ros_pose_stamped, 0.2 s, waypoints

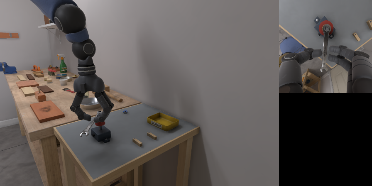R 472 -547 111, 1 -6 -100, 15 -99 6, 16, tips 0 -21 159, 15 18 160, -15 18 160. Base. Camera -61 -886 405, 92 27 -29, 29 -96 1
pose: {position: {x: 0.4717, y: -0.5473, z: 0.1105}, orientation: {x: 0.997, y: 0.074, z: 0.003, w: 0.030}}
gripper: {position: 0.0164}
thumb: {thumb_x: 0.0000, thumb_y: -0.0206, thumb_z: 0.1586}
index: {index_x: 0.0152, index_y: 0.0183, index_z: 0.1600}
middle: {middle_x: -0.0152, middle_y: 0.0181, middle_z: 0.1603}
base: {forward: 0.0000, left: 0.0000, turn_left: 0.000}

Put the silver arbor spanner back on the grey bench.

pose: {position: {x: 0.4715, y: -0.5469, z: 0.1080}, orientation: {x: 0.997, y: 0.074, z: 0.017, w: 0.030}}
gripper: {position: 0.0168}
thumb: {thumb_x: 0.0000, thumb_y: -0.0205, thumb_z: 0.1586}
index: {index_x: 0.0152, index_y: 0.0184, index_z: 0.1599}
middle: {middle_x: -0.0152, middle_y: 0.0182, middle_z: 0.1597}
base: {forward: 0.0000, left: -0.0001, turn_left: 0.000}
